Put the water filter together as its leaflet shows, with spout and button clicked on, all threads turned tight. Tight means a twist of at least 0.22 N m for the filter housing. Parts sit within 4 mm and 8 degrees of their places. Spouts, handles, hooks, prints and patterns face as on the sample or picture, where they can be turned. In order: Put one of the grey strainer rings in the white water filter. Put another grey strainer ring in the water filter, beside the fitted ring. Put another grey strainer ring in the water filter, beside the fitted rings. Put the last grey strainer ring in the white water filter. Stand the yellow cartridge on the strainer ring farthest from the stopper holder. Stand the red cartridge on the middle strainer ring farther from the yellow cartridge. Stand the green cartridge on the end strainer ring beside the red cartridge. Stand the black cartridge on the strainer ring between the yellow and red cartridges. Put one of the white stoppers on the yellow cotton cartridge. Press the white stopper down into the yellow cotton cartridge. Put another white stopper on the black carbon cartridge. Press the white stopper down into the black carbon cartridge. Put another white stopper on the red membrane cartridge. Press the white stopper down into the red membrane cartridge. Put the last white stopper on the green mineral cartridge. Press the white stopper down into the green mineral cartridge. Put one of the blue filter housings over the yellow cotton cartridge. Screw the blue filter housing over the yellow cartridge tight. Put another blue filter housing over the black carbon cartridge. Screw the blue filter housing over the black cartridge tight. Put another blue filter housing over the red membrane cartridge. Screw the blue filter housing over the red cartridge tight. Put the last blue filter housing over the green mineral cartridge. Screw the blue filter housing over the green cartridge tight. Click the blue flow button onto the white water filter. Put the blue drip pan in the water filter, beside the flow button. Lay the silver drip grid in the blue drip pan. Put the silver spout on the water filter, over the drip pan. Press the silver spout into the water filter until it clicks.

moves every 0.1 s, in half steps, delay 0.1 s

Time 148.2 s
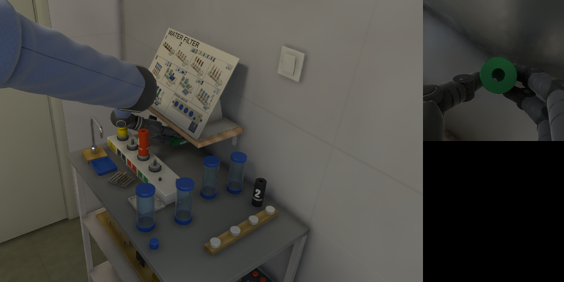C531 R485692571584545531446556563026t500477676i515527678m485523677e460589453

R498496500
R498498500
hold
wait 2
Re480494513
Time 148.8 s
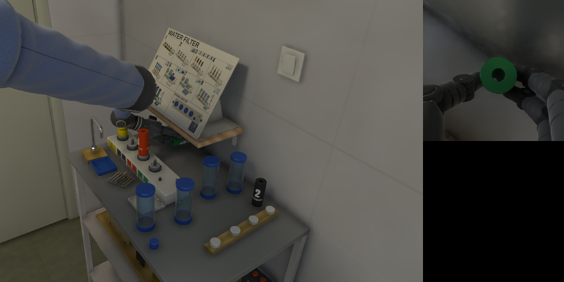C531 R485692571584545531446556563026t500477676i515527678m485523677e460589453

Re471486520
Re462484523
Re460484522
Re458484524
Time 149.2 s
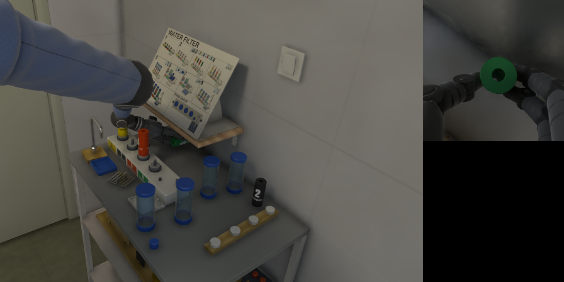C531 R485692571584545532446556563026t500477676i515527678m485523677e457587456

R490496497
R476494496500500502500e474496510
R467494493499500506500
R463492489499500508500
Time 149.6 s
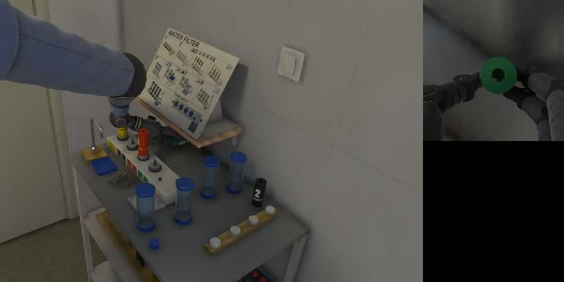C531 R483692571583545532446556563026t500477676i515527678m485523677e453584459

R464494483499500508500
R464490481499500510500
R466486481498502514500
R472480482496504514500
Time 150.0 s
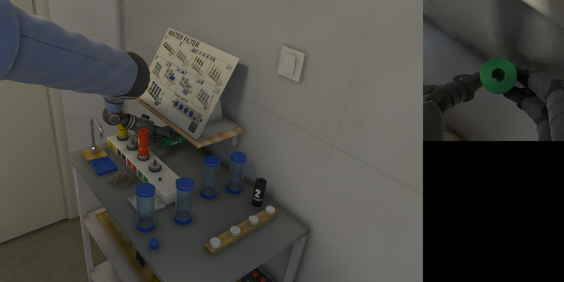C531 R476691568580551532442552562026t500477676i515527678m485523677e456583458

R474478482496504514500
R472476482496504514500
R475476480496506514500
R475476480498506514500
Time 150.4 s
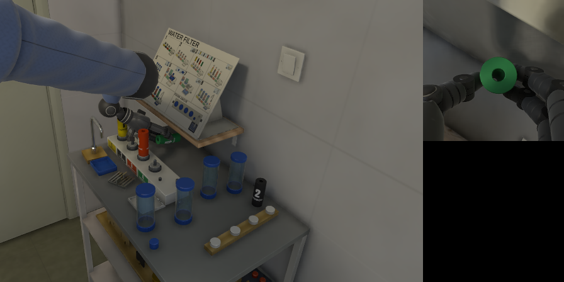C531 R470688564575560529438547562026t500477676i515527678m485523677e461582457

R473474480498506514500
R471472478498504516500e510492499
R469468477498504516500
R471464478498504516500e518478503
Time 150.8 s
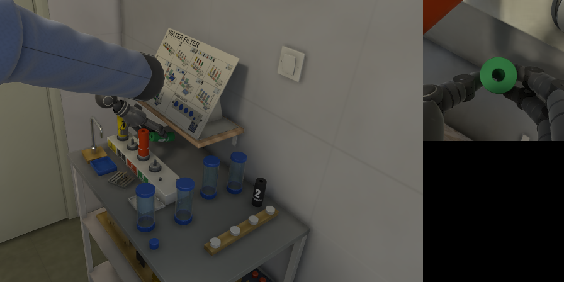C531 R464683560569568526435541564026t500477676i515527678m485523677e465582455

R473460478495504518500e520442517
R475456478495502518500e524412526
R479450477495502518500e532410519
R480450473495502519500e538426506
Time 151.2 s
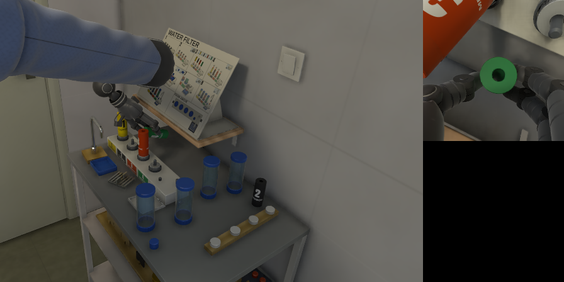C531 R459676556560576524431534564026t500477676i515527678m485523677e471571457

R479446475495502521500e541436498
R481448477495500521500e537440497
R474450482493498521500e528432502
R463452489489492521500e517426507
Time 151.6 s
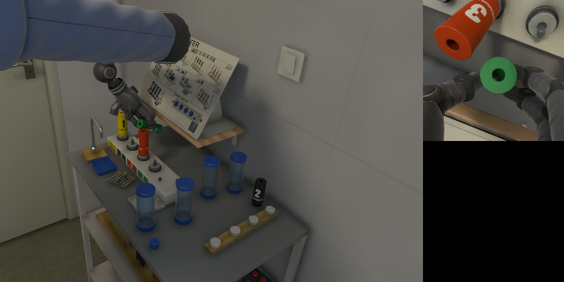C531 R455666551549584522427526564026t500477676i515527678m485523677e480556457

R456446485489488521500e515422506
R461440476489488521500e532444491
R479434467489488521500e548466475
R502432462489490519500
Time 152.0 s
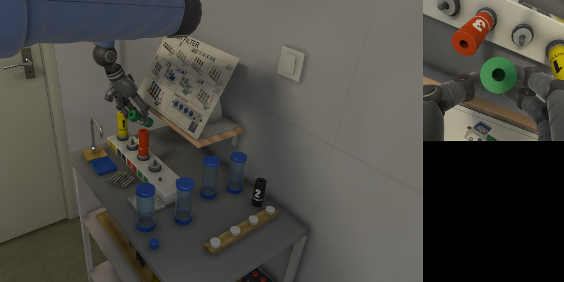C531 R447656547535592519420519557026t500477676i515527678m485523677e486541457

R521436457491492517500
R536450449490494515500
R551466441488494514500e568472447
R563484432486494516500e566442447
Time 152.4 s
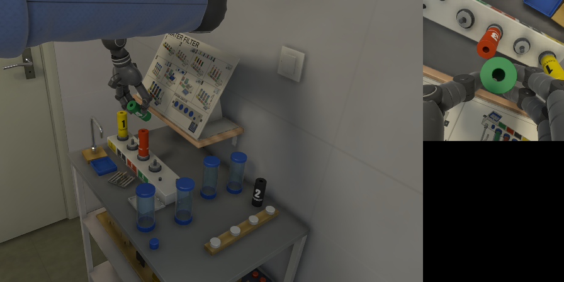C531 R450644538523596515415513551026t500477676i515527678m485523677e499536448

R570500425484496516500e564424447
R572512424483496518500
R572520422483496518500
R576524424484498516500
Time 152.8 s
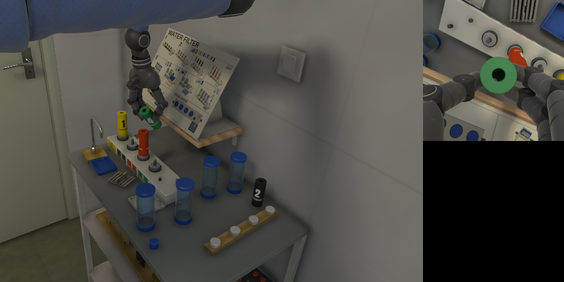C531 R464644523512599505412508546026t500477676i515527678m485523677e513525436

R578528427484498516500
R575528428482496513500
R575526430482496513500
R573526432484498514500e518434476
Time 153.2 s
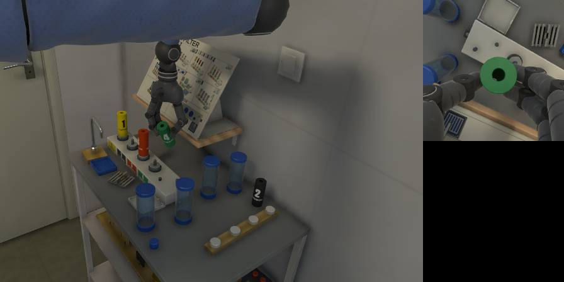C531 R480650508501600494410503544026t500477676i515527678m485523677e525529422

R575528430484498514500t500517494m500486495
R581522431484496512500
R583530429484496512500
R584530438484498512500e513524480
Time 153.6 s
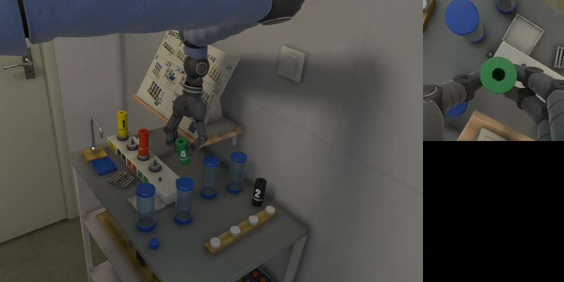C531 R496656493491598482409499542026t500477676i515527678m485523677e530522415

R583534444486498510500e508522489
R582536449487496508500e500524500
R574546450487496506500e493532507
R564558447487496506500e490542515
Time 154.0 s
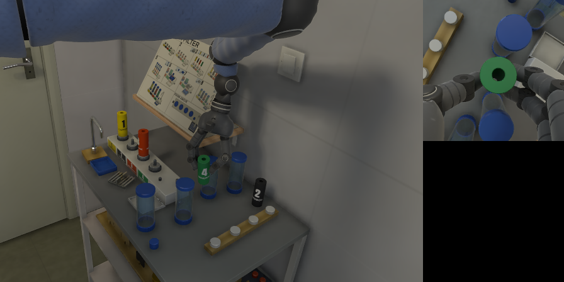C531 R514663481483595472408496540026t500477676i515527678m485523677e533525410

R554564449487496504500
R541572454488496502500
R528564464488496500500
R516546474492498499500
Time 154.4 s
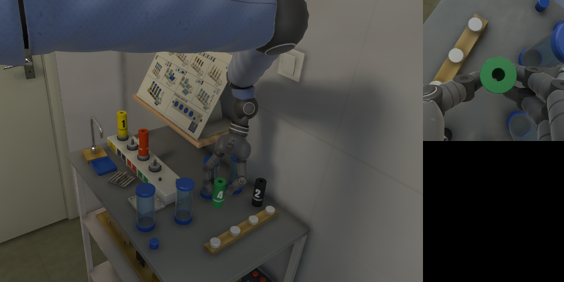C531 R526677470480591463408495538026t500477676i515527678m485523677e531534413

R508526485494500499500
Rt500516495i500486496m500488496
Rt500512496i500489497m500491497
hold
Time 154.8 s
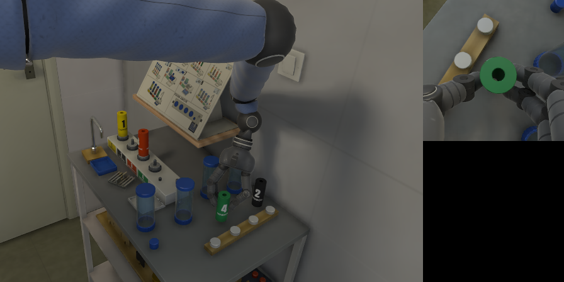C531 R529685467480589458407496537026t500477676i515527678m485523677e528540416

hold
R498506500500500498500
R496514501498500498500
R496516501496500499500
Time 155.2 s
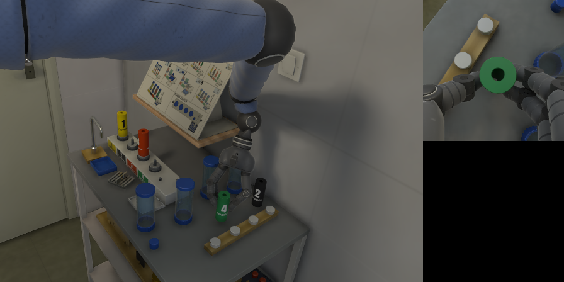C531 R529685467481589459407497537026t500476676i515527678m485523677e528540417

R496514501496500499500
R498514502496498497500
R498514500496498497500t500509497i500492498m500493498
Rt500503499i500497499m500498499
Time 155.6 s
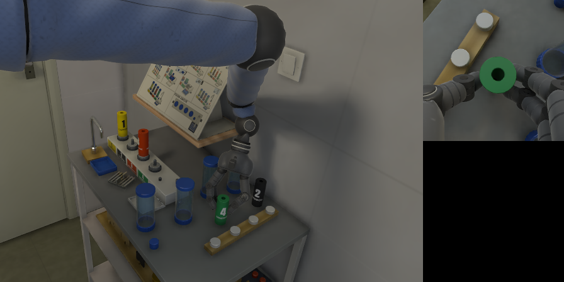C531 R529689467481588456407499537026t500476676i515527678m485523677e524544421

R496502497t500499500i500501500m500501500
Rt500498500i500502500m500502500
Rt500497500i500503500m500503500
Rt500496500i500504500m500504500
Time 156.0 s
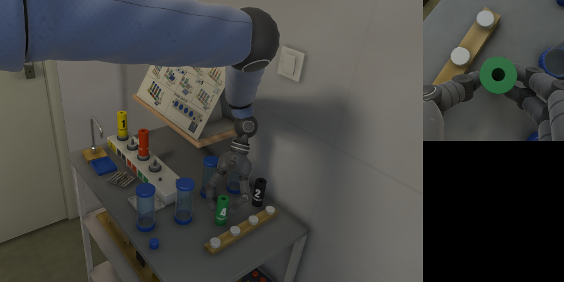C531 R529690468482587455407500537029t500475676i515529678m485525677e523546422

Rt500488500i500510500m500510500
Ri500507500
Ri500503500m500507501
hold
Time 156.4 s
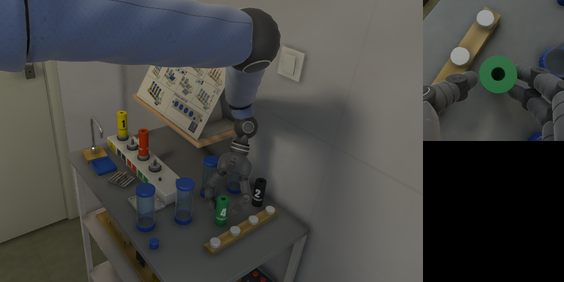C531 R529691468482587455407500537047t500465677i515537678m485533677e523546422

hold
Rm500501500
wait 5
R497494495504498499500
R497490495511496496500
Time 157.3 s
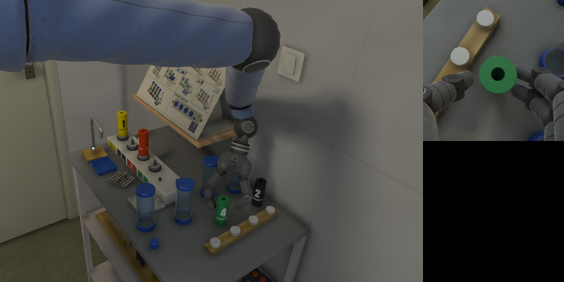C531 R529691468482588455407500537052t500462677i515536678m485537678e523546422

R497484493517494492500
R495482493521494493500
R495480495523494493500
R495482493521492493500e534472444
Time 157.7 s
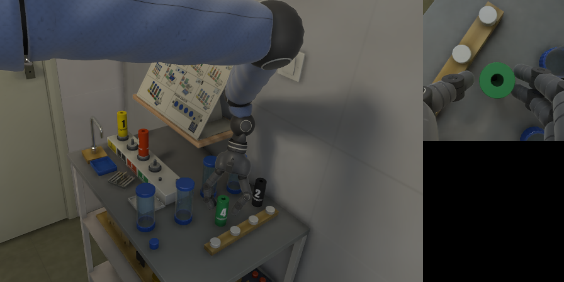C531 R529688467488593466405500532052t500462677i515536678m485537678e531540412

R495482495521492493500
R494482497523492493500
R497482495523492493500
R497482493523492495500
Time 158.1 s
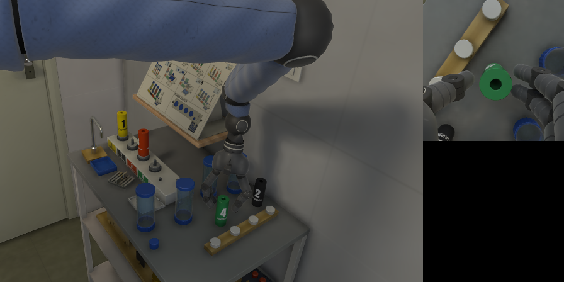C531 R528686467495598480404500526052t500462677i515536678m485537678e538534399

R495482493523492495500
R495484493523494495500
R495486495519494497500
R497488495512496498500e514510458
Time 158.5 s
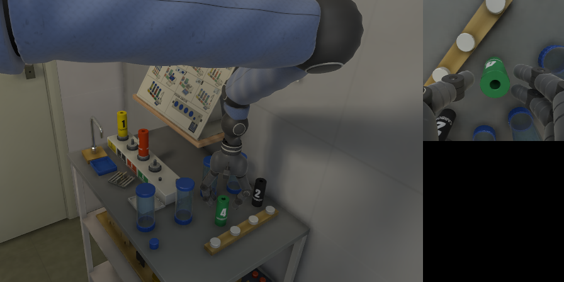C531 R528683466499600496402500521052t500462677i515536678m485537678e544531385

R496492499506498499500e505510477
hold
R498494502502500500500
hold
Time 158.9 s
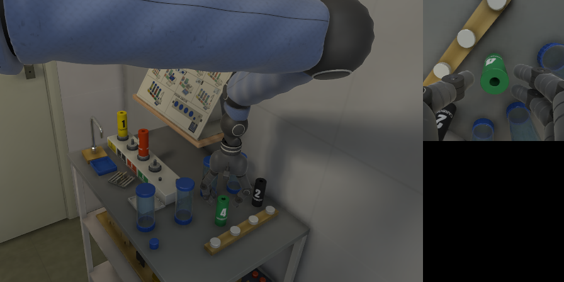C531 R528682466500600500402500520052t500462677i515536678m485537678e546531380

Rt500504500i500495500m500496500
R499496496t500505500i500494500m500495500
Rt500505500m500495500
Rt500505500i500494500m500495500
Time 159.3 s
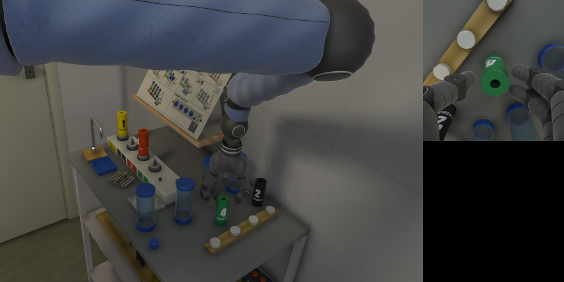C531 R528682466500600500402500520044t500466676i515532678m485533678e546531379

R498496498t500505500i500494500m500495500
Rt500505500i500494500m500495500
Rt500505500i500494500m500495500
R496498497500500502500t500505500i500494500m500495500
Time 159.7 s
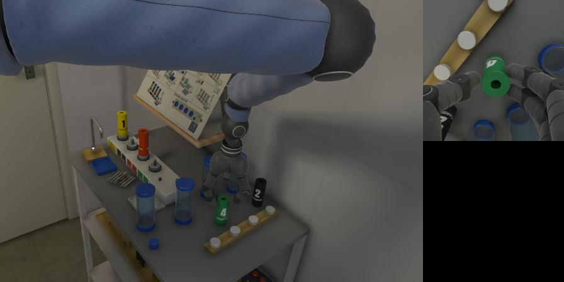C531 R528682466500600500402500520032t500472676i515526678m485527678e546531379

Rt500505500i500494500m500495500
R498496498t500503499i500497499m500497499
R498496498502500502500t500510497i500492497m500492498
Rt500517493i500487494m500487495
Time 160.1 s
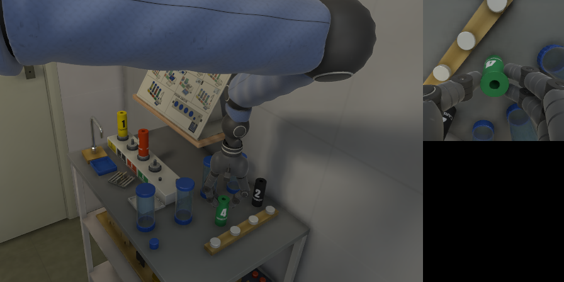C531 R528682465499600500402499520028t500474677i515523679m485525678e546531378

Rt500519492i500485494m500485494
Rt500519493i500485495m500484495
Rm500485495
R498494500e502510500
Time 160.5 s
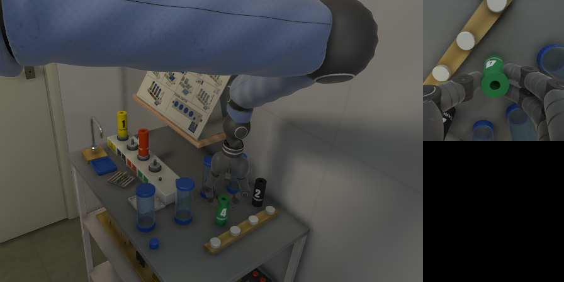C531 R528682465498600501402498520025t500476676i515521678m485524678e547532378

R498480500
R496462499
R490438513500498500500
R480434523
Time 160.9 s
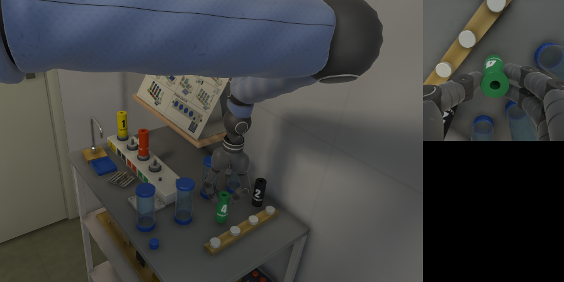C531 R528677466498600501402498520025t500476676i515521678m485524678e547531376

R465430543
R450436553498498500500e486472553
R431446557498496500500
R419454559500496498500
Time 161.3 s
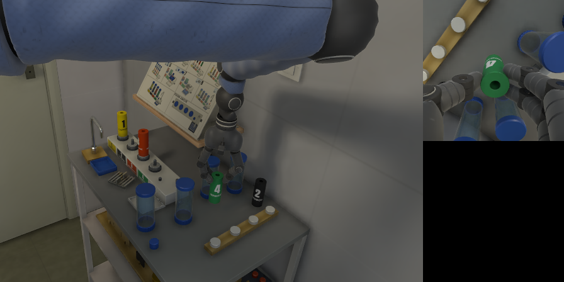C531 R520664475498600501402498518025t500476676i515521678m485524678e546525381

R411466556500496500500
R409470555500494500500
R411476558
R410480562500496500500e459490583
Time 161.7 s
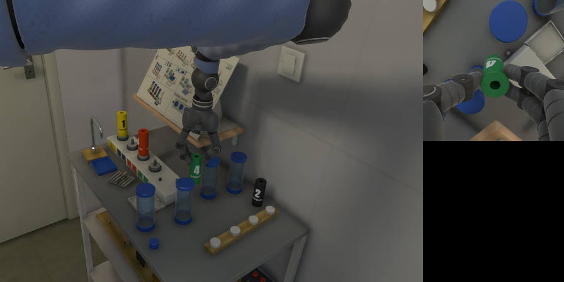C531 R502657487498600501401498515025t500476676i515521678m485524678e541523394

R412480564500496500500
R413480566500494500500
R417486569500494500500
R421492571500494500500e448506579
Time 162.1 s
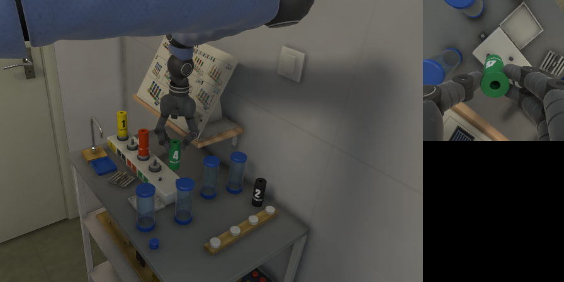C531 R484654501498600500401498511025t500476676i515521678m485524678e532521412

R425500568502494500500e444504577
R436504561502496500500e450508565
R453506544502496500500e460514549
R470512524
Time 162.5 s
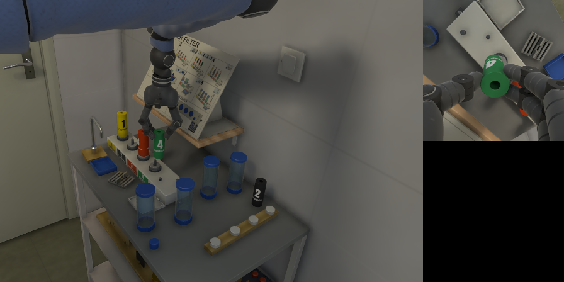C531 R470655515498600500400498508025t500476676i515521678m485524678e520521428

R486502510
hold
R498494500
hold
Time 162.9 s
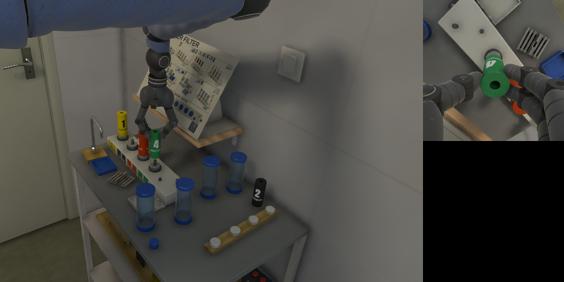C531 R468656517498600501400498507025t500476676i515521678m485524678e517523431

hold
hold
R496506497
R496516497
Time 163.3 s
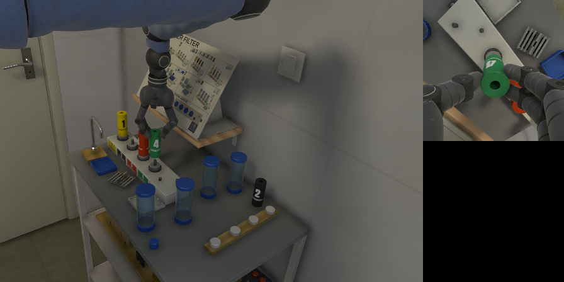C531 R468656518498600501400498507025t500476676i515521678m485524678e517523431

R496522497
R496522499
R496522499
R496522497
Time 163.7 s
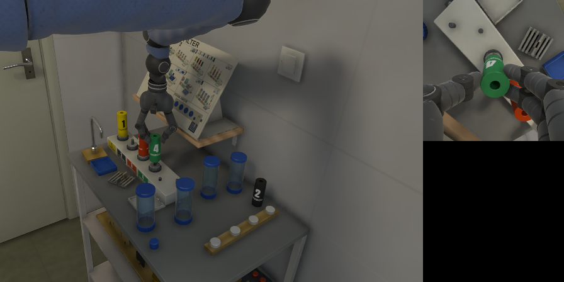C531 R468661518498600501400498507025t500476676i515521678m485524678e517526432

R498522498500500498500
R498518498t500514495i500489496m500488496
R498510500t500505499i500496499m500496499
Rt500499500i500501500m500501500
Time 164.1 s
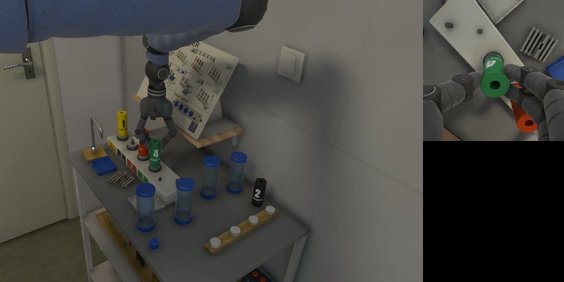C531 R468666517499600501400498507025t500475676i515522678m485524678e516530433

R498498498500502500500t500498500i500502500m500502500
Rt500497500i500503500m500503500
Rt500496500i500504500m500504500
Rt500490500i500512500m500510500
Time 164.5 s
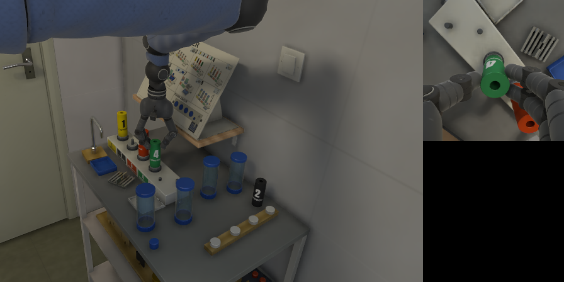C531 R468667517498600501400498508031t500472676i515525678m485527678e516530433

Rt500492500i500510500m500508500
Rt500495500m500505500
R496494499i500502500m500501500
R496480499
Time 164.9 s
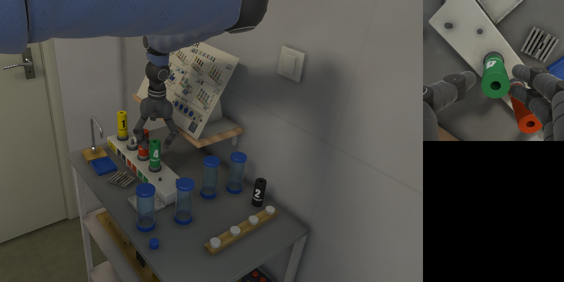C531 R468667517498600501400498508048t500464676i515535678m485535678e516530433

R498464498t500499500i500501500m500501500
R508454489500502500500
R518452476500504500500
R535456457500504500500
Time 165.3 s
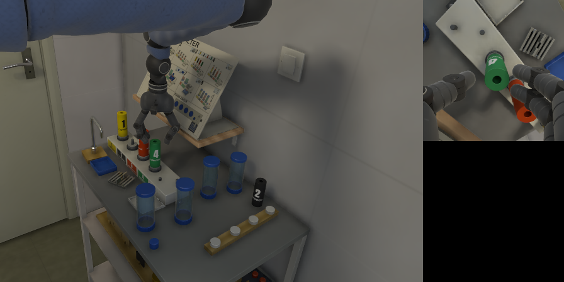C531 R469660516498600501400498509049t500463676i515535678m485536678e518527431

R553464439502506498500
R569474429502506498500
R577484429502506500500
R583494433502506500500e553494415
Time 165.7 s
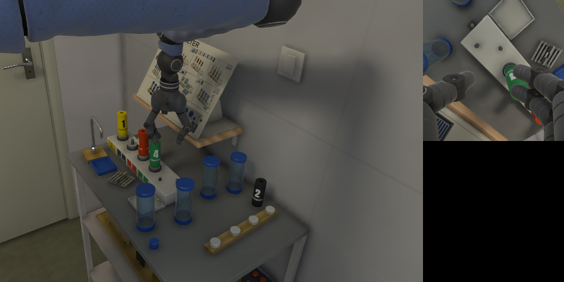C531 R481653504499600503401499512050t500463676i515535678m485536678e528523417

R588500440502504498500
R592502449502502498500
R597504458502502498500
R600512464502504498500e530504436
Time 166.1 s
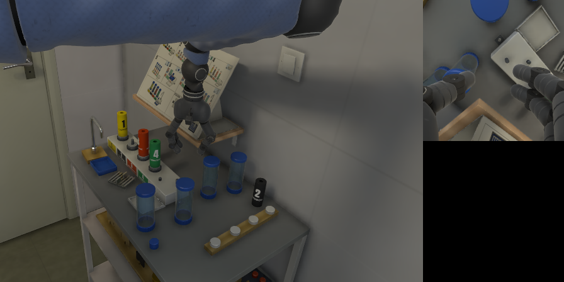C531 R501654492500600505401499515050t500463676i515535678m485536678e539522399

R603512473504504499500e522502445
R604512481504504499500
R605514489505504497500
R606518493503506496500
